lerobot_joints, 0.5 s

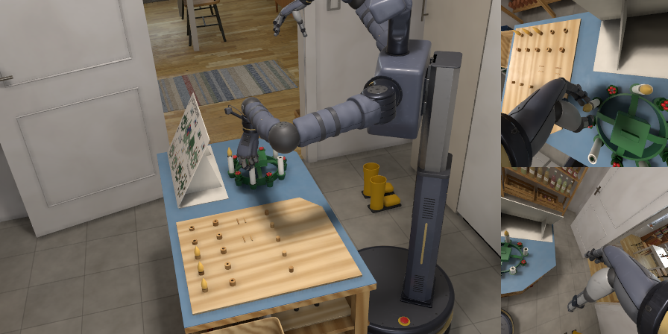R joints 125 45 -81 107 -89 97 -118, 481 -166 481, 0 0 -100, 100 0 0, 96, tips 15 -12 123, 21 106 124, 4 106 125, -13 107 122, -28 104 102. L joints 85 48 -93 101 77 -91 132, 523 226 124, -9 -42 -90, -19 -88 43, 27, tips 15 -25 125, 24 -68 126, 6 -68 125, -10 -40 66, -21 -39 60. Torso joints 744. Base. Camera -154 1746 1161, 35 -77 -54, -93 -36 -8
{"right_j1.pos": 124.7, "right_j2.pos": 44.9, "right_j3.pos": -81.1, "right_j4.pos": 107.2, "right_j5.pos": -89.4, "right_j6.pos": 97.4, "right_j7.pos": -117.8, "right_grip.pos": 100, "right_thumb_x.pos": 14.9, "right_thumb_y.pos": -12.0, "right_thumb_z.pos": 123.1, "right_index_x.pos": 21.1, "right_index_y.pos": 105.6, "right_index_z.pos": 124.2, "right_middle_x.pos": 4.0, "right_middle_y.pos": 106.3, "right_middle_z.pos": 125.3, "right_ring_x.pos": -12.5, "right_ring_y.pos": 106.7, "right_ring_z.pos": 121.6, "right_little_x.pos": -28.1, "right_little_y.pos": 104.4, "right_little_z.pos": 102.2, "left_j1.pos": 84.8, "left_j2.pos": 47.6, "left_j3.pos": -93.3, "left_j4.pos": 100.7, "left_j5.pos": 76.6, "left_j6.pos": -91.1, "left_j7.pos": 132.0, "left_grip.pos": 28, "left_thumb_x.pos": 15.0, "left_thumb_y.pos": -25.4, "left_thumb_z.pos": 124.6, "left_index_x.pos": 23.8, "left_index_y.pos": -67.9, "left_index_z.pos": 126.0, "left_middle_x.pos": 6.5, "left_middle_y.pos": -67.6, "left_middle_z.pos": 125.3, "left_ring_x.pos": -9.9, "left_ring_y.pos": -40.2, "left_ring_z.pos": 66.0, "left_little_x.pos": -21.1, "left_little_y.pos": -39.3, "left_little_z.pos": 59.7, "t1.pos": 743.5, "forward.pos": 0.0, "left.pos": 0.0, "turn_left.pos": 0.0}

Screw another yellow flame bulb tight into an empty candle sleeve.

{"right_j1.pos": 124.6, "right_j2.pos": 45.0, "right_j3.pos": -81.2, "right_j4.pos": 107.4, "right_j5.pos": -89.5, "right_j6.pos": 97.3, "right_j7.pos": -117.7, "right_grip.pos": 100, "right_thumb_x.pos": 14.9, "right_thumb_y.pos": -12.0, "right_thumb_z.pos": 123.1, "right_index_x.pos": 21.1, "right_index_y.pos": 105.6, "right_index_z.pos": 124.3, "right_middle_x.pos": 3.9, "right_middle_y.pos": 106.3, "right_middle_z.pos": 125.3, "right_ring_x.pos": -12.6, "right_ring_y.pos": 106.7, "right_ring_z.pos": 121.6, "right_little_x.pos": -28.1, "right_little_y.pos": 104.3, "right_little_z.pos": 102.2, "left_j1.pos": 83.6, "left_j2.pos": 46.4, "left_j3.pos": -91.7, "left_j4.pos": 99.5, "left_j5.pos": 79.2, "left_j6.pos": -94.5, "left_j7.pos": 150.7, "left_grip.pos": 28, "left_thumb_x.pos": 15.1, "left_thumb_y.pos": -25.5, "left_thumb_z.pos": 124.6, "left_index_x.pos": 23.8, "left_index_y.pos": -67.8, "left_index_z.pos": 126.0, "left_middle_x.pos": 6.5, "left_middle_y.pos": -68.2, "left_middle_z.pos": 125.9, "left_ring_x.pos": -9.9, "left_ring_y.pos": -40.1, "left_ring_z.pos": 65.1, "left_little_x.pos": -20.6, "left_little_y.pos": -39.1, "left_little_z.pos": 59.3, "t1.pos": 744.3, "forward.pos": -0.2, "left.pos": 0.0, "turn_left.pos": 0.0}
